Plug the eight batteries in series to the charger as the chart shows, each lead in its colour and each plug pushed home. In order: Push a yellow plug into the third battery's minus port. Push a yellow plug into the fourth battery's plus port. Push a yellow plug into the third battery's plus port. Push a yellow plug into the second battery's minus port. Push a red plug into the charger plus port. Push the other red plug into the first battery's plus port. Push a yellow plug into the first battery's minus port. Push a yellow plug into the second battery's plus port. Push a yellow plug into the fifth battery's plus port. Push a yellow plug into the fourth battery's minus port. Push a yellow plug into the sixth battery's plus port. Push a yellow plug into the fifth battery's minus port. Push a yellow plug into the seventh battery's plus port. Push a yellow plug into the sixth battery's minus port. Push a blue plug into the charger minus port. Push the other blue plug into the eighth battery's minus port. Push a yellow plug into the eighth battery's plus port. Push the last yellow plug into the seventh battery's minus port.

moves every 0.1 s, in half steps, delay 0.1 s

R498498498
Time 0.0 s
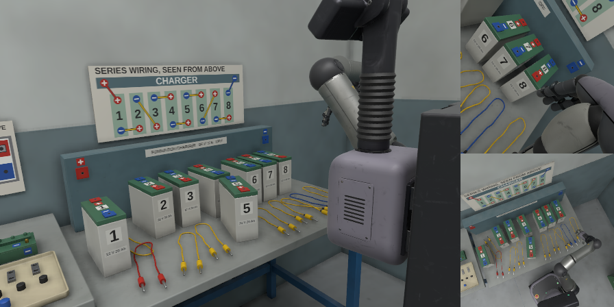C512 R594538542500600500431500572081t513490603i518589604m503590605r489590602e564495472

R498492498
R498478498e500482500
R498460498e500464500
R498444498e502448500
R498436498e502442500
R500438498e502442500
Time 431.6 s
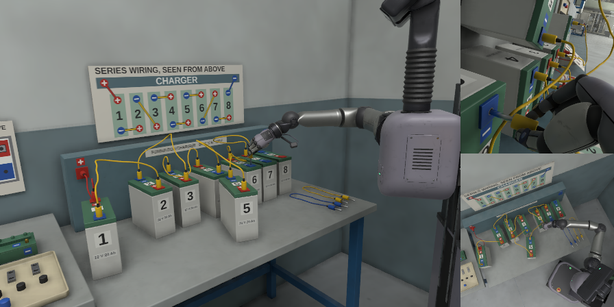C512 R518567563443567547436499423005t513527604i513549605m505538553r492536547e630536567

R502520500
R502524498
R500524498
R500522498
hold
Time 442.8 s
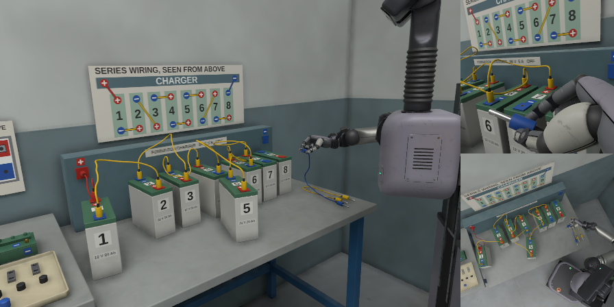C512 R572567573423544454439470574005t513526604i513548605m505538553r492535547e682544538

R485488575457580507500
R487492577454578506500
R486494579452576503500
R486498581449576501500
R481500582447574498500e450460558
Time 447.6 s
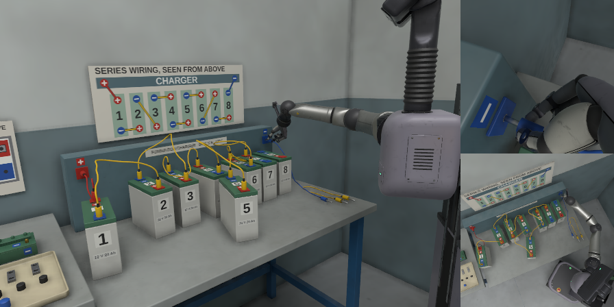C512 R546568636427562529567557547004t512527604i513549605m505538553r492536547e622538567

hold
hold
hold
R496502499
R498502498
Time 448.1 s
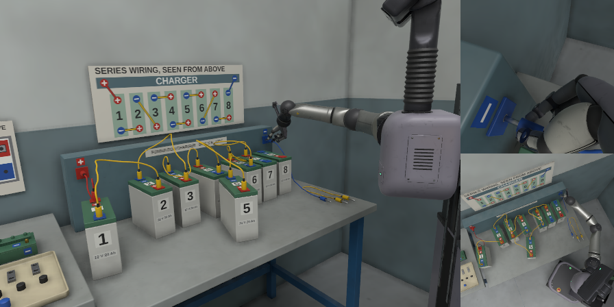C512 R546568636427562529567557547003t512527604i513549605m505538553r492536547e622538567

R499500496
R499498496
hold
hold
hold
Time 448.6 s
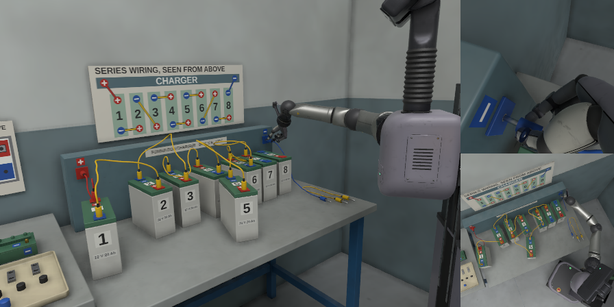C512 R547568636427562529567557547003t513527604i513549605m505538553r492536547e622538567

hold
R498496498t503515495i503484493
Rt503507498i502491497
R498496500
R498496502
R494496507t502511497i502488495
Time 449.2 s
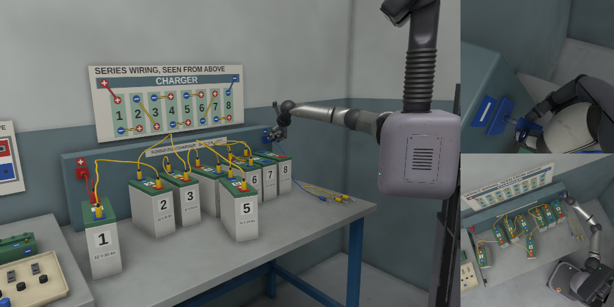C512 R547567636427562528567557547004t514527604i514549606m505538553r492536547e622538567

R492498508t502513496i502486494
R489498512t502515495i502484493
R488500509t501510497i501488496
Rt498504499i501494498m500500501r500499501
Rm500499502r500499502
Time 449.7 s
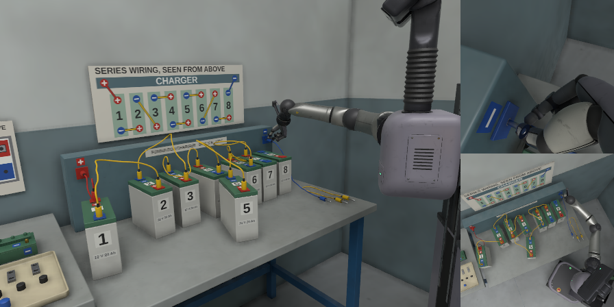C512 R546566638427562529567557547000t515531603i514545604m505538553r492536547e620538567

R489504502t499504498i501493497m500499503
Rt498501500i500497500r500499502
Rt498502500i500497500m500500502r500499502
Rt499503500i501496499
Rt499506499i501494498
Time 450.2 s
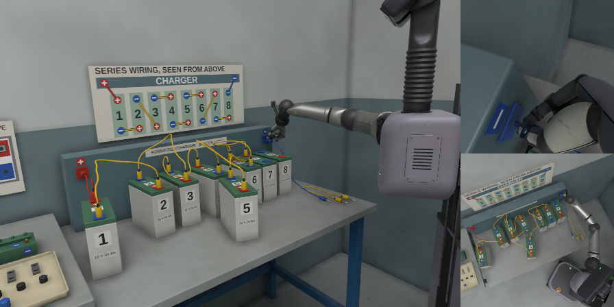C512 R545567639427562529567557547000t515532603i514542604m505537556r492535549e619538567

Rt499507498i501493497
Rt499508497i501491497
R498498498t500509497i502490496
Rt499510496i502490495m500500499r500501499
Rt499511495i502489494
Rt500512495i502488494
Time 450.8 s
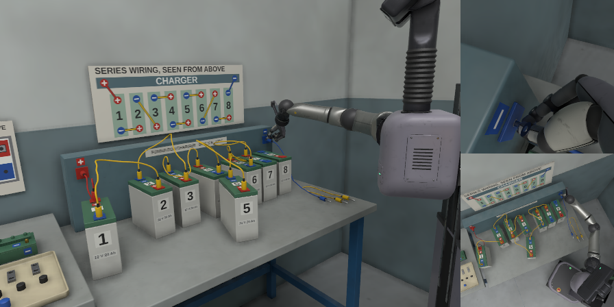C512 R545567639427562529567557547000t515533603i515541604m505537556r492535550e619538567

R500498498t500512495i502487494m500500499r500500499
Rt500513495i502485493
Rt500514494i503485492m500501498r500500499
Rt500514493r500501499
Rt500515493i503484491
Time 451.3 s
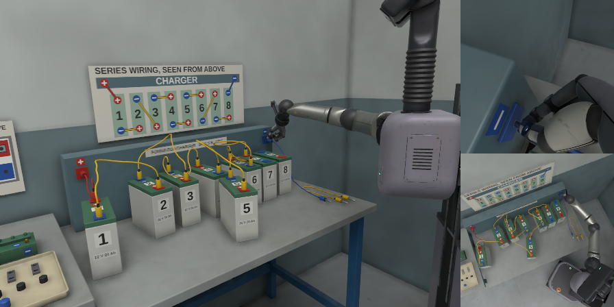C512 R545567639427562529567557547000t515534603i514541604m505537555r492535549e619538567

Rt500510495i502489494m500500501
Rt499497499i500504499m500499504r500499503
Rt498484501i498518502m500500505r500498506
Rt498482501i498521502m500499507r500499505
Rt498484502i498518502m500499504r500499504
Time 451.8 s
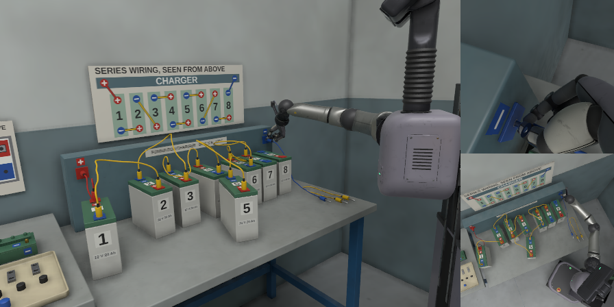C512 R545567639427562528567557547000t514531602i515546604m505537557r492535551e619538567

Rt499493501m500499503r500499503
R500498498i500502500m500500502
Rt500501500
Ri500499500
hold
Ri499499500
Ri500499500
hold
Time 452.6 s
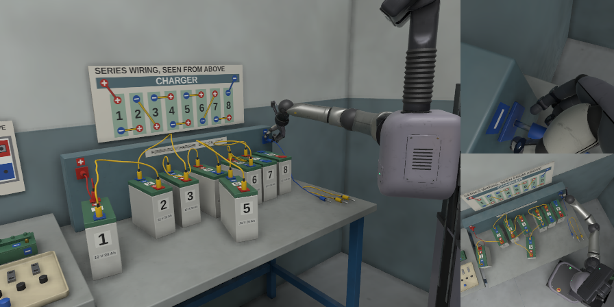C512 R545567639427562529567557547020t513517604i513562606m505536563r492533556e619538567

Rt500501501i500498500
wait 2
R501498496502502500500
R502500492503502503500
R505502489505504503500
R508504483507506506500
R518504467509506506500
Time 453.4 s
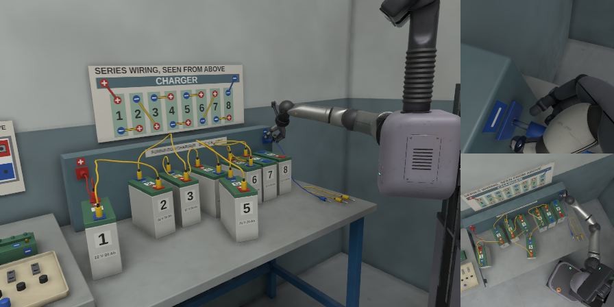C512 R545567638426560531567557548018t513518605i513561606m505536563r492533556e620538567

R533502446509508506500
R535500444507506506500
R525500461
hold
hold
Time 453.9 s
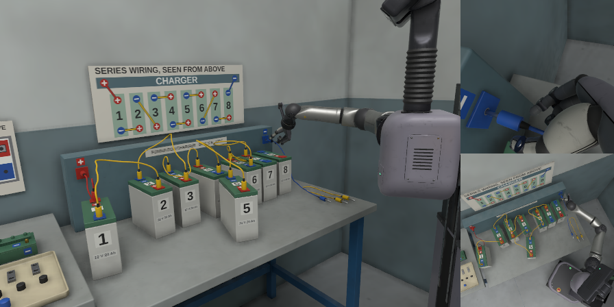C512 R550567630426556537567557548018t513518605i513561606m505536563r492533556e632538567

hold
hold
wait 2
R500498498504502501500t500506500i500493500
R499500496506504501500
R499502496507506504500t500506500i500493500
